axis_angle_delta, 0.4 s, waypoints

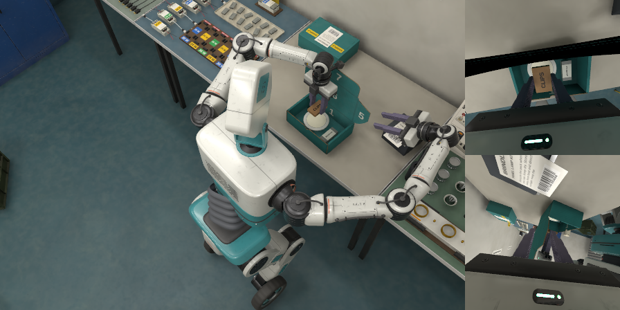R 562 -161 168, -9 87 -48, -97 -19 -16, 43. L 467 72 112, 0 0 -100, 2 -100 0, 44. Base. Camera -377 -614 1556, 27 44 -86, 77 -63 -9

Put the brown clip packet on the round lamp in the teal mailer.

right position: 2.3 0.1 0.5; rotation: 0.52 0.63 -0.58 14.7
left position: 0.0 0.0 0.1; gripper: 4.1
base: 0.0 0.0 0.0
